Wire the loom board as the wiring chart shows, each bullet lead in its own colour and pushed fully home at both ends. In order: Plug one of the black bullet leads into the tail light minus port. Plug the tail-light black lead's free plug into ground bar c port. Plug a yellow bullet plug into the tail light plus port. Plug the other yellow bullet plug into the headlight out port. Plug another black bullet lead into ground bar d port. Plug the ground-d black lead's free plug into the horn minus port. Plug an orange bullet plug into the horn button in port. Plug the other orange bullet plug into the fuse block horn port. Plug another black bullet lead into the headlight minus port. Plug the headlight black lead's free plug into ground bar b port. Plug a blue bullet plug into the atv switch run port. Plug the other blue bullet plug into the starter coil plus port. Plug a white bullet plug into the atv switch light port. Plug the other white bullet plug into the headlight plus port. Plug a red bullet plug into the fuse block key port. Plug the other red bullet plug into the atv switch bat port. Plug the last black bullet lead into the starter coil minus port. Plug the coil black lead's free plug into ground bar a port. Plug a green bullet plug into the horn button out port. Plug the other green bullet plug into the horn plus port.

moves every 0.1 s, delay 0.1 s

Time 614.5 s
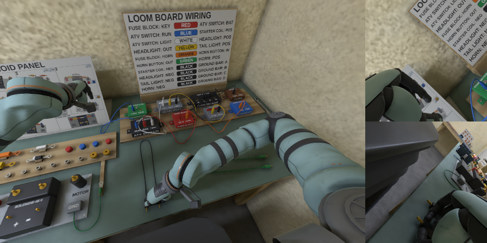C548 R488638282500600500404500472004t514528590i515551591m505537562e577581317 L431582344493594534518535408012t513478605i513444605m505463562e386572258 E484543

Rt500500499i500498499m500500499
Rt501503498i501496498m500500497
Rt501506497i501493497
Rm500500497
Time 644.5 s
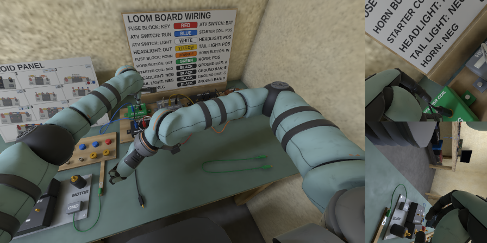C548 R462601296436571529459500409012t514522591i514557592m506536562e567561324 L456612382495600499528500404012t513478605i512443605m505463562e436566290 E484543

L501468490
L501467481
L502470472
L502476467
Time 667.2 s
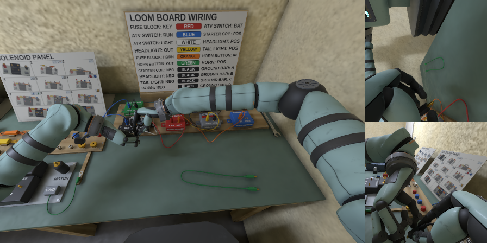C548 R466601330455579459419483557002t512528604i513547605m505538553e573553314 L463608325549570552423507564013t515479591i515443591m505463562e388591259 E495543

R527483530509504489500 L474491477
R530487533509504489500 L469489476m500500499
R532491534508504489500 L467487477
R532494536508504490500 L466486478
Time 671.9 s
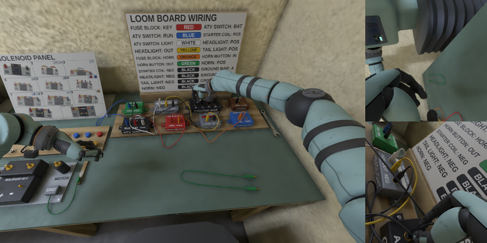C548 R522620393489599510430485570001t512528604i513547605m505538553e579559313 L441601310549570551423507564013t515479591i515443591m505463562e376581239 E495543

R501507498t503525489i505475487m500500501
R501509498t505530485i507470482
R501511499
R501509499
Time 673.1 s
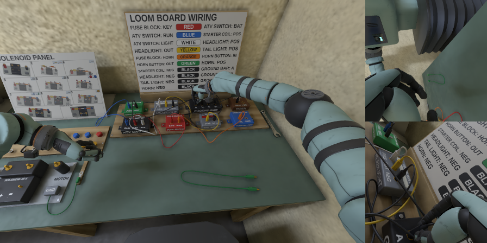C548 R522621392489599509430486570000t510529604i514546605m505538553e579560312 L441601310549570551423507564013t515479591i515443591m505463562e376581238 E495543

hold
Rt506527487i506473484m500500501
Rt504515495i502487494m500498503
Rt503499500i500504499m500500505
Rt502493501i499510500m500499506
Rt503492501i499511500
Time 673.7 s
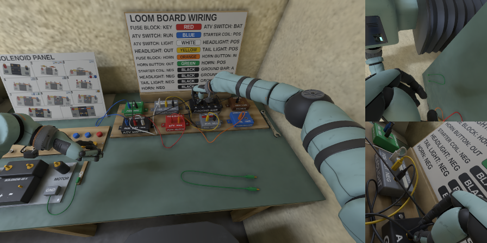C548 R522621392489599510430485570002t511528604i513548605m505537556e579560312 L441601310549570551423507564013t515479591i515443591m505463562e376581238 E495543

Rt502493500i499510500m500500502
Rt501497500i499508500m500500502
Rm500500502
Rt500501500i500505501m500500502
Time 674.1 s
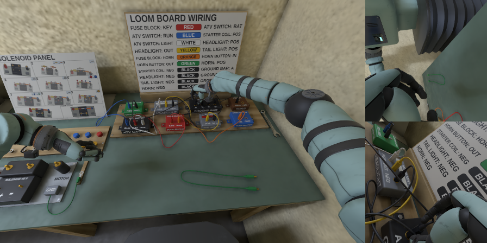C548 R522620393489599510430485570013t513521604i513557605m505536560e579560312 L441601310549570551423507564013t515479591i515443591m505463562e376581239 E495543

R501499499m500500502
hold
Ri499502501
R501496499
R501490499i499501500
R500484499i499500500
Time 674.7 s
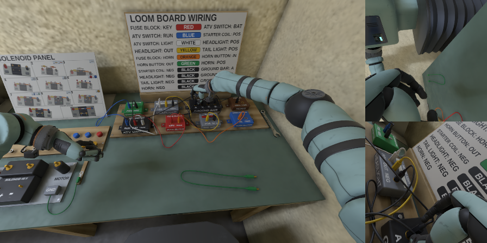C548 R522620393489599510430485570013t513522604i513559606m505536562e580560312 L441601310549570551423507564013t515479591i515443591m505463562e376581239 E495543

R500479499
R501475498e502483501
R501472498i500501500
R501469495
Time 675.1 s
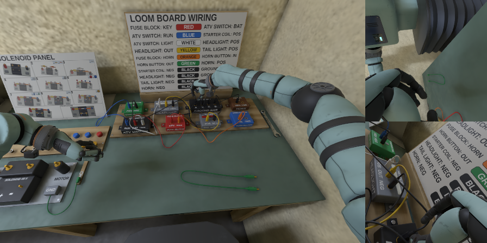C548 R522612392489599510430486570012t513522604i513556605m505536562e581554312 L441601310549570551423507564013t515479591i515443591m505463562e376581238 E495543

R502463487i499505500
R503458478i498508501
R505469467i499502500
R504481471i500499500
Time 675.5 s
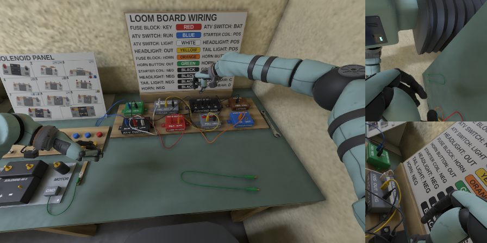C548 R523599387489599510430485570013t513522604i513558605m505536562e588542310 L441601310549570551423507564013t515479591i515443591m505463562e376581238 E495543

R503492485
R501498496
Ri500499500
hold
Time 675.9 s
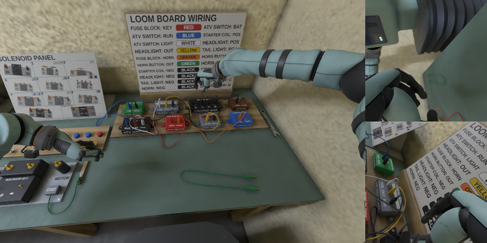C548 R524594380489599510430485570012t513522604i513557605m505536562e593537308 L441601310549570551423507564013t515479591i515443591m505463562e376581239 E495543

B500504499
B500515498
B499526498
B499528498
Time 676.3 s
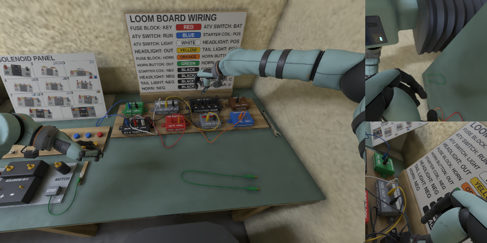C548 R523595380488599510430485570012t513522604i513557605m505536562e591536307 L440601310548571551423506564013t515479591i515443591m505463562e373581238 E495543

B499518498
hold
hold
L513495500500500502500
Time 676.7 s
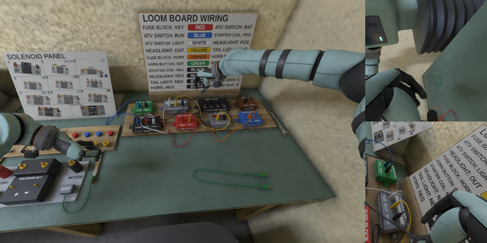C548 R525594380490599510430486570012t513522604i513557605m505536562e598536308 L443602310550570551423508564013t515479591i515443591m505463562e380581239 E495543

hold
hold
hold
hold
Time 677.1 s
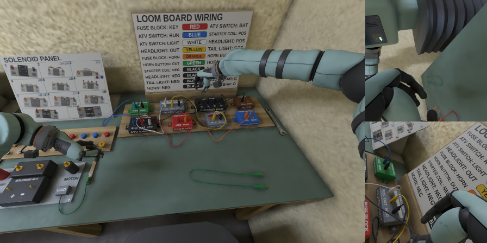C548 R523595380489599510430485570012t513522604i513557605m505536562e592537307 L441601310548571551423506564013t515479591i515443591m505463562e374581238 E495543

hold
hold
R503499499501500500500
R501500500504501495500
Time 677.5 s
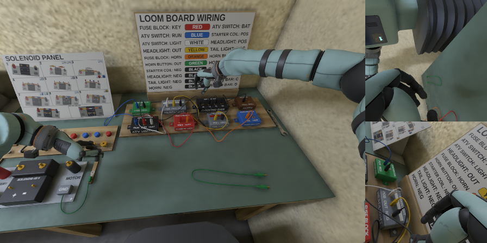C548 R524594380489599510430485570012t513522604i513557605m505536562e593537307 L441601310549571551423507564013t515479591i515443591m505463562e376581239 E495543

R500502501508501490500
R500506504509501488500
R502511507509501488500
R504515509510501488500
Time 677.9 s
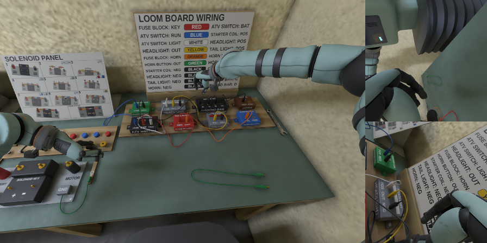C548 R524596382501598519429487569012t513522604i513557605m505536562e590533308 L441601310549571551423507564013t515479591i515443591m505463562e376581239 E495543

R504519509510501488500
R503519508509501488500
R503518506509501489500
R502515503509501490500
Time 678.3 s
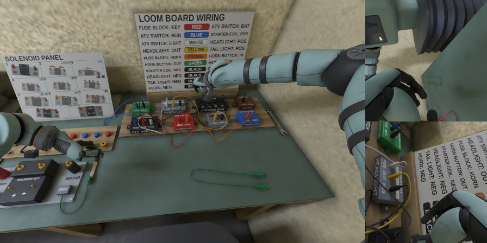C548 R526604386519593532428491569012t513522604i513557605m505536562e584535311 L441601310549571551423507564013t515479591i515443591m505463562e376581239 E495543

R501511501507501491500
R501505500504501495500
hold
hold
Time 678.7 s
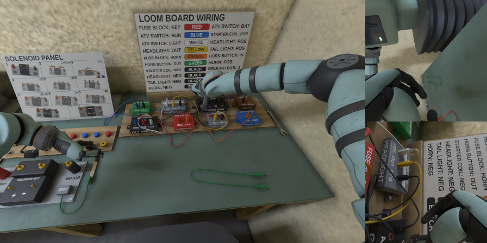C548 R526610388531586541428493569012t513522604i513557605m505536562e581540312 L441601310549571551423507564013t515479591i515443591m505463562e376581238 E495543

hold
R500505500e494503502
R500512501
R501515501
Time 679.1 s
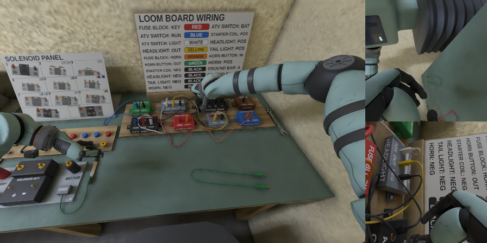C548 R526612389531586541428493569012t513522604i513557605m505536562e580540312 L441601310549571551423507564013t515479591i515443591m505463562e376581239 E495543

R502515502
R503513502
R503509501
R502504500
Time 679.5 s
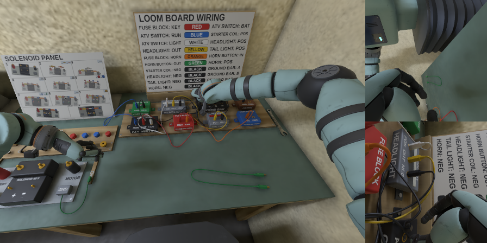C548 R527618390531586541428493569012t513522604i513557605m505536562e579545313 L441601310549571551423507564013t515479591i515443591m505463562e376581238 E495543

hold
R501498499
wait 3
R501488497
R500479495500502502500
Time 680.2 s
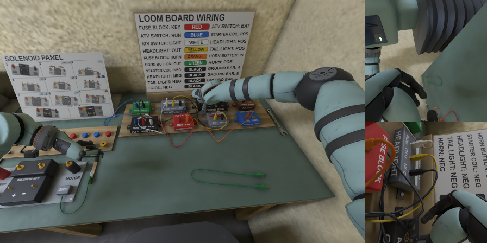C548 R527619390531586541428493569012t513522604i513557605m505536562e579546313 L441601310549571551423507564013t515479591i515443591m505463562e376581238 E495543

R499479495499507506500
R498482496498511510500
R496486497498513512500
R496489497498514512500e497498501
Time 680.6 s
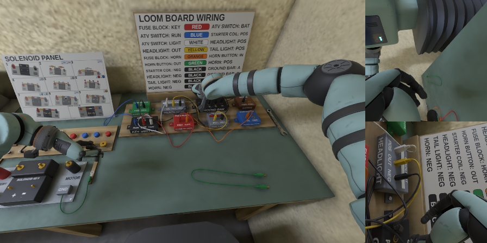C548 R526611389527589537436488576012t513522604i513557605m505536562e581542312 L441601310549571551423507564013t515479591i515443591m505463562e376581239 E495543

R496491497498514512500
R496493497497513512500
R496495497497513512500
R497497497498513512500
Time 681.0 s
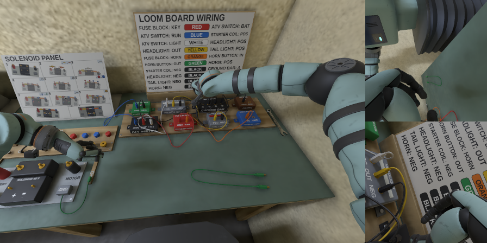C548 R524608387517594529456481588012t513522604i513557605m505536562e581542312 L441601310549571551423507564013t515479591i515443591m505463562e376581239 E495543

R497498498498513512500
R498500498498513511500
R498502498498513511500
R499504498498512510500
